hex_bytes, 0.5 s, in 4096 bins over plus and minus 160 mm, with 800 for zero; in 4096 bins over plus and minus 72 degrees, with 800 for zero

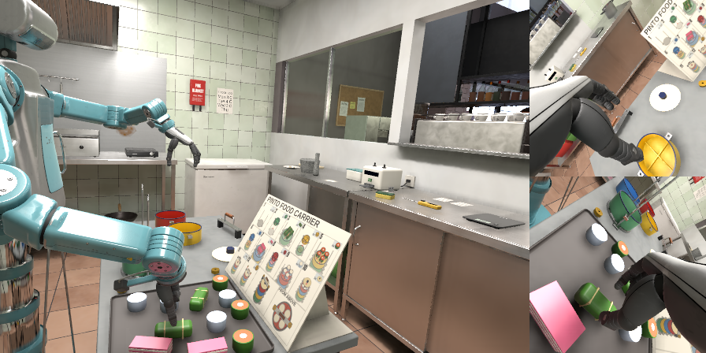R -183 434 655, 16 99 5, -27 0 96, 28, tips 15 17 124, 16 77 125, 6 44 74. L -306 161 1184, 0 100 0, -98 0 -21, 81, tips 15 1 124, 21 -95 125, 4 -95 126. Base. Camera 1279, 1 16 99, 100 -6 0

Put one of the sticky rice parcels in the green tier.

800800800800800800B368008008008008008008008008006B87857FF7FE80183E272800800800800800800800800800800800800
